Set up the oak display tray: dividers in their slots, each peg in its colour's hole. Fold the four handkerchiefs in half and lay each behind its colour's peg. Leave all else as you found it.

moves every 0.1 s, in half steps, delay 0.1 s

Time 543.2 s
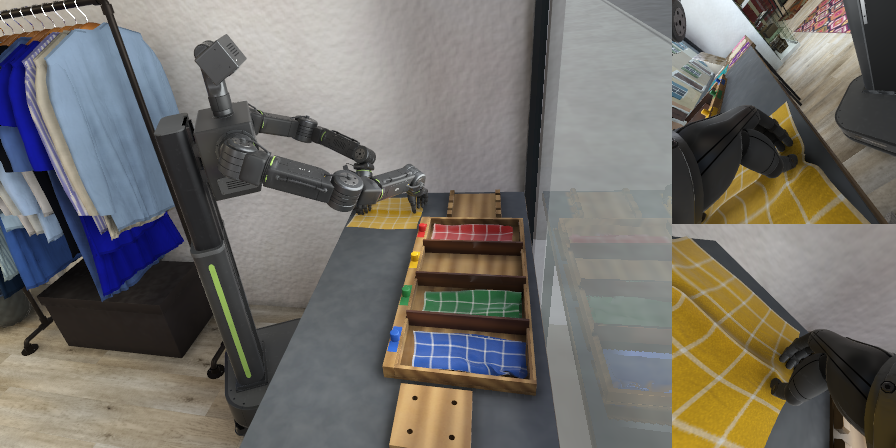C529 R541706624500600501527499596032t513522603i517568605m503566604r489567602l477568592e483643553 L492706636499600499527501596012t513472604i518448605m503447606r490453602l477452592e446642702

Lr500501500
Rt500489501m500503501 Lt500502500i500501500
Rt500490501m500503501
Rt500490500m500504500
Rt500490500m500504500
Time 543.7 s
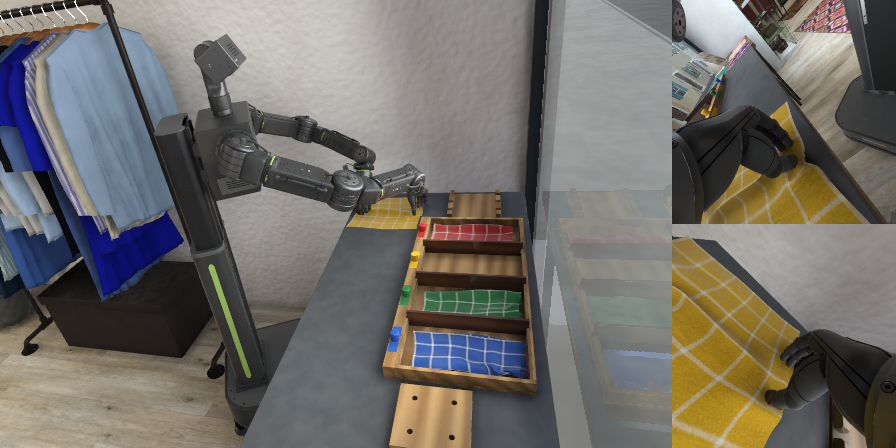C529 R541706624500600501527499596045t513512604i517570605m503569605r489570603l477573592e483643553 L492706635499600499527501596013t513473604i518449605m503447606r490454602l477452592e446642702

Rt500492500i500498500m500502500r500499500l500498500
Rm500500501
Rt500499500m500501500r500497500l500497500
Rt500506500i500497500m500499500r500495500l500496500
Rt500510499i500496500m500498500
Rl500497500
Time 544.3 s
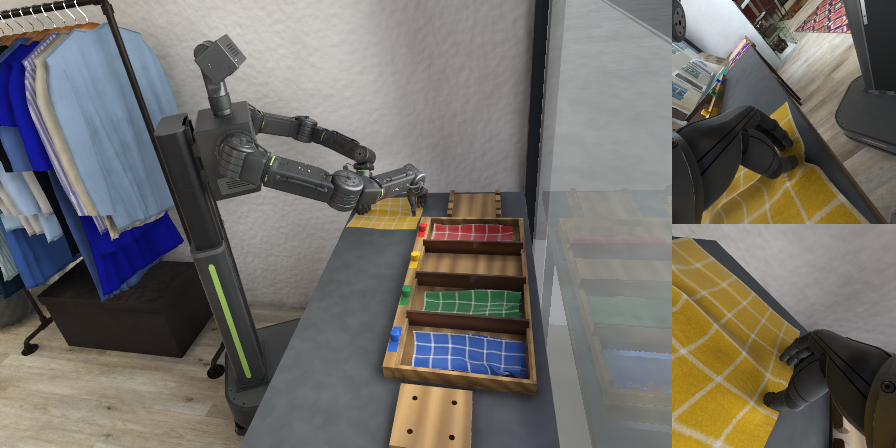C529 R541706624500600500527499596046t513511604i517567605m503571605r489566603l477568592e483643553 L492706635500600499527501596013t513473604i518449605m503447606r490454602l477452592e446642702

Rt500507499m500497500r500498500l500498500
Rt500503500m500496500r500497499l500497500
Rt500501500
Rt500500501r500498500l500498500
hold
Rt500502500i500498500m500496500r500499500l500499500
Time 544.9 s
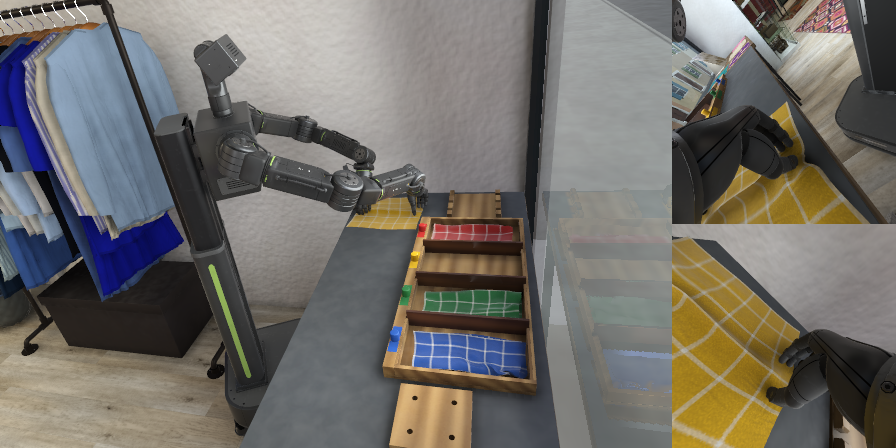C529 R541706624500600501527499596037t513517604i517565605m503568605r489562602l477564592e483643553 L492706635499600499527501596013t513473604i518449605m503447606r490454602l477452592e446642702

R497504498t501507499i500495500m500495500r500498500l500498500
R498504496t501513497i500493499m500494499
R496504495t501515497i500492499m500494499r500498500l500498500
R496502492502500501500t501513497i500493499m500493499r500497500l500497500
R496502492t500506499m500493500r500497500l500497500
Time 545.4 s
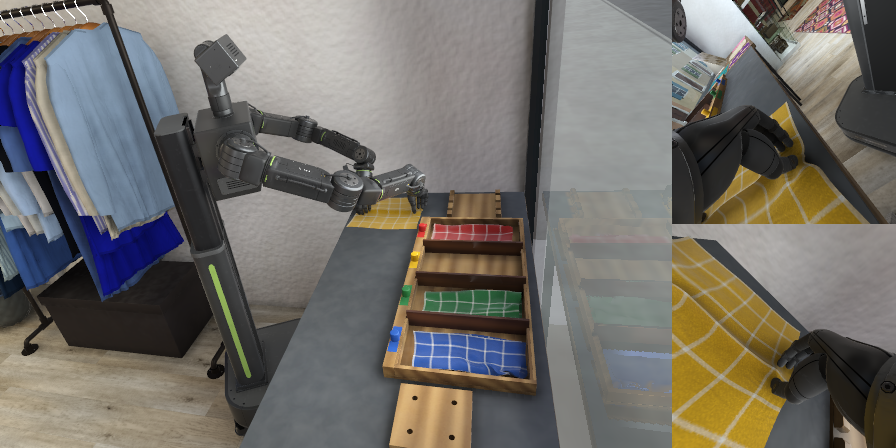C529 R541706623500600501527499596016t514531601i517556604m503564604r489559602l477561592e483644553 L492706636499600499527502596013t513473604i518449605m503447606r490454602l477452592e446642702

R496502492t500502500i500497500m500494500r500496500l500496500
R496502492t500499501m500495500r500496500l500496500
R496502492t500497501i500499500r500496500l499496500
Rt499495501i500501500m500497500
Rt499495501r500498500l500498500
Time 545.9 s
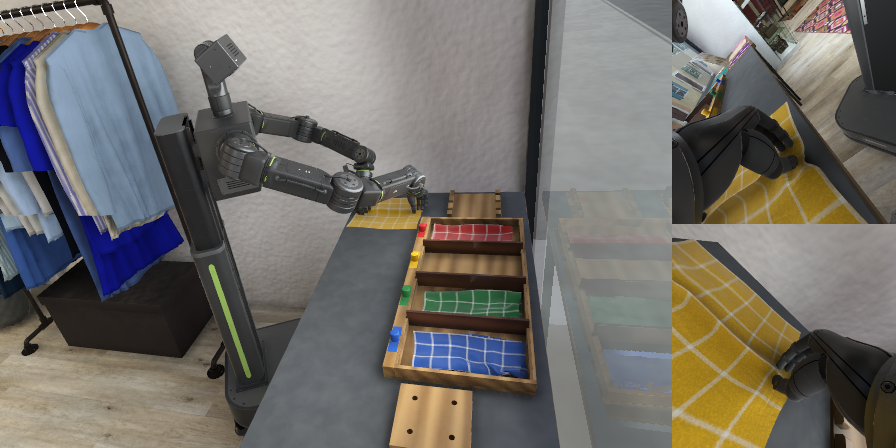C529 R541706622500600502527498596014t513530602i517554604m503559605r489553602l477555592e483644551 L492706635499600499527502596013t513473604i518449605m503447606r490454602l477452592e446642702

Rt499496502i500501501
Rt500491502i500504501m500499501r500507500l500506500
Rr500507500l500507500
Rt500496501i500500501r500502500l500502500
Rt500499500i500499500r500497500l500497500
